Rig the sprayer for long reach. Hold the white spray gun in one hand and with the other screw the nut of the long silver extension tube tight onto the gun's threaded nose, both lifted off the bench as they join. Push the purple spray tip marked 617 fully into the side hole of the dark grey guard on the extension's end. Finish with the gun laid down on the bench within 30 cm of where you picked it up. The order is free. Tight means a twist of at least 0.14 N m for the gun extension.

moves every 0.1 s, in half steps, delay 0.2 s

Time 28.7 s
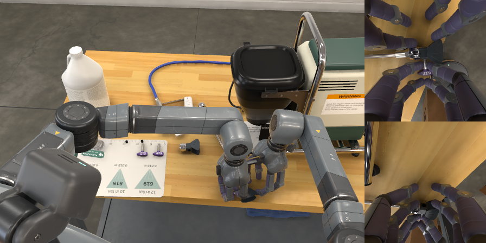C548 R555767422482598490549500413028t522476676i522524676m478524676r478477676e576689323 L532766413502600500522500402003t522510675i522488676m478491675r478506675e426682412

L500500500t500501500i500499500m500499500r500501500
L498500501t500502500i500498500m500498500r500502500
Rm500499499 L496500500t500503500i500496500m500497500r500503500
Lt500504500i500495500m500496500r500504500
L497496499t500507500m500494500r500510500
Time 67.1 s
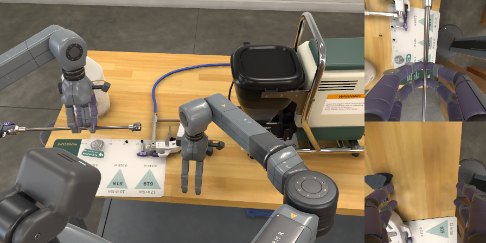C548 R502763435500600500485500401145t522418675i522582676m478581676r478418676e559675349 L420715442500598482499482402003t522511675i522489675m478489674r478511675e334668395

Li501541475m501544468r501460474
Li501541475m501544467r501460474
R500496500 Li501541475m501544467r501460474
R502482499 Li501541475m501544467r501460474
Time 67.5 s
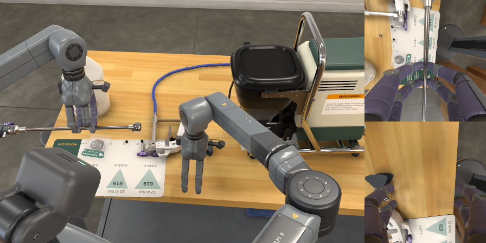C548 R503762434500600500485500401145t522418675i522582676m478581676r478418676e560674348 L420715442500598482499482402003t522511675i522489675m478489674r478511675e334668395

R512468500501500497500 Li501541475m501544468r501460474
R540468500501500487500 Li501541475m501544468r501460474
R569478503499500477500 Li501541475m501544468r501460474
R584488505499500472500 Li501541475m501544467r501460474
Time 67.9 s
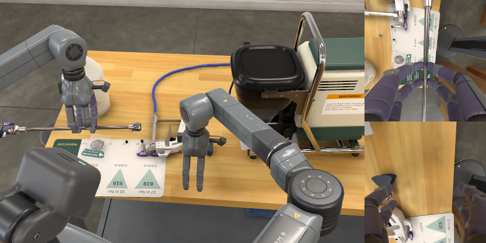C548 R505757434502600500485500401145t522418675i522582676m478581676r478418676e561672348 L420715442500598482499482402003t522511675i522489675m478489674r478511675e334668395

R584498505499500472500 Li501541475m501544467r501460474
R560520501500500481500 Li501541475m501544467r501460474
R534536502501500490500 Li501541475m501544468r501460474
R516538499 Li501541475m501544468r501460474
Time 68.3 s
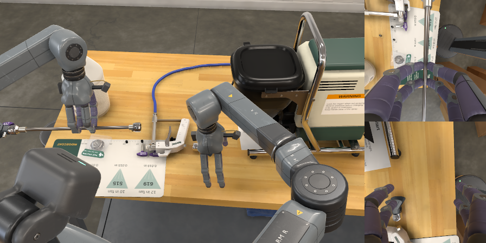C548 R523756435521598499485503401145t522418675i522582676m478581676r478418676e562667347 L420715442500598482499482402003t522511675i522489675m478489674r478511675e334668395

R503530501 Li501541475m501544468r501460474
R494518502 Li501541475m501544467r501460474
R488504503 Li501541475m501544467r501460474
R484498505 Li501541475m501544467r501460474
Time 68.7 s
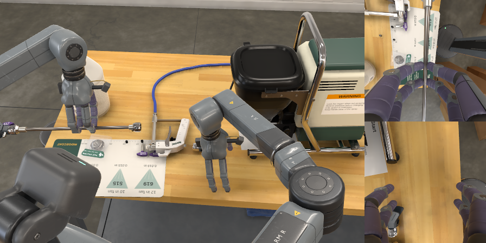C548 R526763436524597499485503401145t522418675i522582676m478581676r478418676e561669347 L420715442500598482499482402003t522511675i522489675m478489674r478511675e334668395

R484500505 Li501541475m501544468r501460474
R486500504 Li501541475m501544468r501460474
R486498504 Li501541475m501544468r501460474
R486498504 Li501541475m501544467r501460474
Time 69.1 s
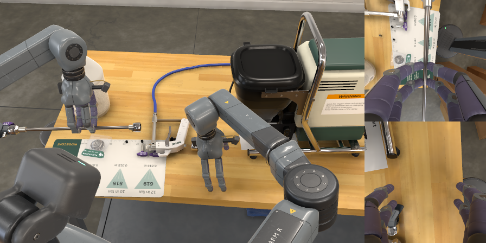C548 R522763437524597500486503401145t522418675i522582676m478581676r478418676e559670349 L420715442500598482499482402003t522511675i522489675m478489674r478511675e334668395

R489500505 Li501541475m501544467r501460474
R498498501 Li501541475m501544467r501460474
R505494497 Li501541475m501544468r501460474
R508482495 Li501541475m501544468r501460474
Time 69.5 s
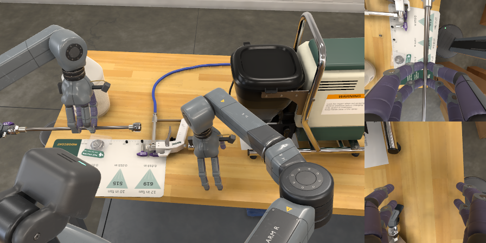C548 R520763438524597500486503401145t522418675i522582676m478581676r478418676e557670351 L420715442500598482499482402003t522511675i522489675m478489674r478511675e334668395

R507474496 Li501541475m501544467r501460474
R503480498 Li501541475m501544467r501460474
Li501541475m501544467r501460474
Li501541475m501544468r501460474
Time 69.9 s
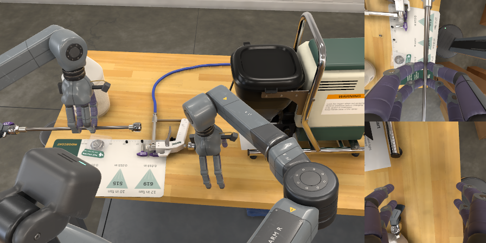C548 R521760437524597500486503401145t522418675i522582676m478581676r478418676e559669350 L420715442500598482499482402003t522511675i522489675m478489674r478511675e334668395

Li501541475m501544468r501460474
R500498500 Li501541475m501544467r501460474
R497484499 Li501541475m501544467r501460474
R489466502500502500500 Li501541475m501544467r501460474
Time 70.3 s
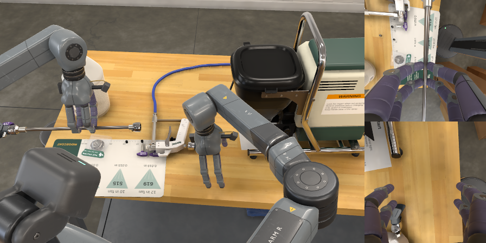C548 R521759437524597500486503401145t522418675i522582676m478581676r478418676e559668350 L420715442500598482499482402003t522511675i522489675m478489674r478511675e334668395

R474456515503508501500 Li501541475m501544468r501460474
R457458530505516504500 Li501541475m501544468r501460474
R451474541509530506500 Li501541475m501544467r501460474
R454494546513542509500 Li501541475m501544467r501460474
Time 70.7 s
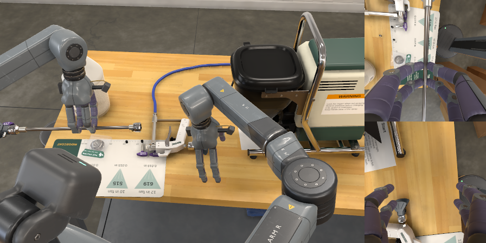C548 R517752440523597500481505402145t522418675i522582676m478581676r478418676e557666351 L420715442500598482499482402003t522511675i522489675m478489674r478511675e334668395

R457506544514546510500 Li501541475m501544467r501460474
R461506539514548510500 Li501541475m501544468r501460474
R464506537514548510500 Li501541475m501544468r501460474
R464504537512546511500 Li501541475m501544467r501460474
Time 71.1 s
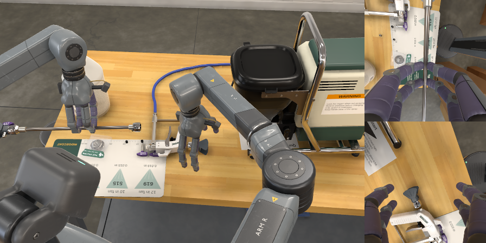C548 R507751450517599502451510413145t522418675i522582676m478581676r478418676e549668357 L420715442500598482499482402003t522511675i522489675m478489674r478511675e334668395

R463504535512546511500 Li501541475m501544467r501460474
R465506534510546512500 Li501541475m501544467r501460474
R466506536510546512500 Li501541475m501544468r501460474
R467504538510546512500 Li501541475m501544468r501460474
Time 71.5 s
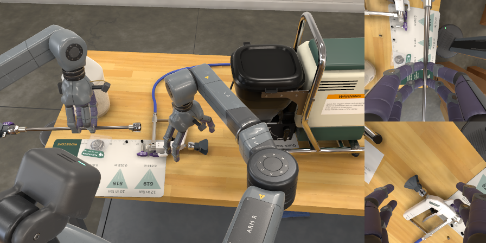C548 R498752458510599505422511438145t522418675i522582676m478581676r478418676e541671361 L420715442500598482499482402003t522511675i522489675m478489674r478511675e334668395

R463506538509546513500 Li501541475m501544467r501460474
R461506539507546515500 Li501541475m501544467r501460474
R459504540507544515500 Li501541475m501544467r501460474
R461506539506540513500 Li501541476m501544468r501460474
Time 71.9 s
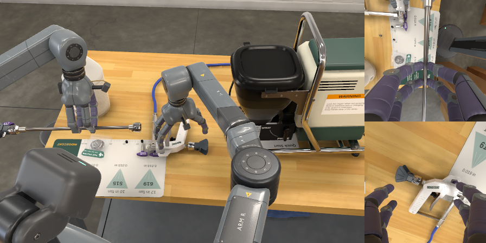C548 R490754467502600509405505470145t522418675i522582676m478581676r478418676e533674365 L420715442500598482499482402003t522511675i522489675m478489674r478511675e334668395

R467506533504530509500 Li501541476m501544468r501460474
R474502526502520506500 Li501541475m501544468r501460474
R487500513502510503500
R497500502
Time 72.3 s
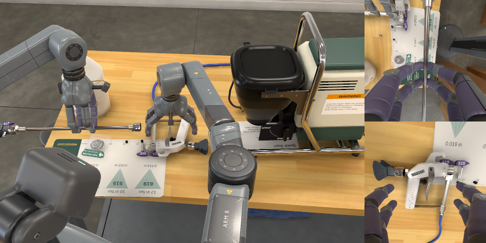C548 R482755475497599511400497497145t522418675i522582676m478581676r478418676e521677368 L420715442500598482499482402003t522511675i522489675m478489674r478511675e334668395

hold
hold
R498516501496500498500
R497532502493500497500
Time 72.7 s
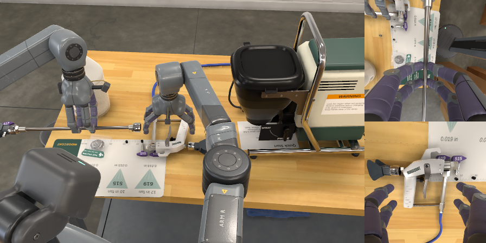C548 R481755476496599512400496500145t522418675i522582676m478581676r478418676e518677369 L420715442500598482499482402003t522511675i522489675m478489674r478511675e334668395

R495538503493498497500
R499536503
R499530498
R503522498
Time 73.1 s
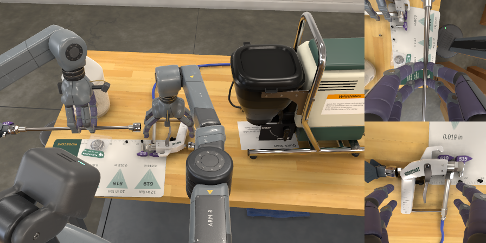C548 R480762477497600508400497500145t522418675i522582676m478581676r478418676e509680370 L419715442500598482499482402003t522511675i522489675m478489674r478511675e334668395

R504510500
hold
R497500499
Rt500509500i500491500m500492500r500508500
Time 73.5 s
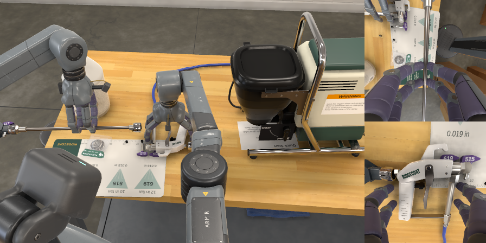C548 R481766477498600508400498500145t522418675i522582676m478581676r478418676e506682370 L420715442500598482499482402003t522511675i522489675m478489674r478511675e334668395

Rt500512500i500487500m500488500r500512500
Rt500511500i500488500m500488500r500511500
Rt500507500i500488500m500494500r500498500
Rt500505500i500501500m500502500
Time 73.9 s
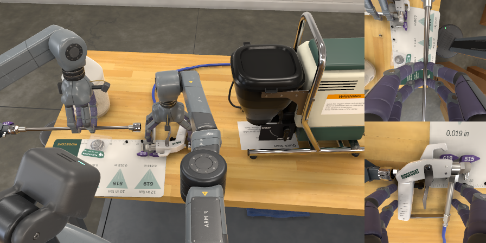C548 R481766477498600508400498500126t522427676i522573676m478574676r478425676e506682370 L420715442500598482499482402003t522511675i522489675m478489674r478511675e334668395

Rt500504500
Rt500500502i500489502m500488502r500515503
Rt500514503i500465500m500465501r500536502
Rt500529501i500446495m500446496r500554498
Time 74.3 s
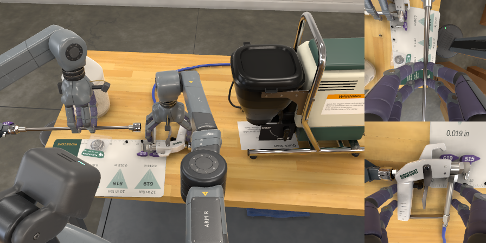C548 R481766477498600508400498500121t522432675i522573676m478574676r478422676e506682370 L420715442500598482499482402003t522511675i522489675m478489674r478511675e334668395

Rt500534499i500445493m500444494r500560496
Rm500446495r500561496
Ri500448494
hold
hold
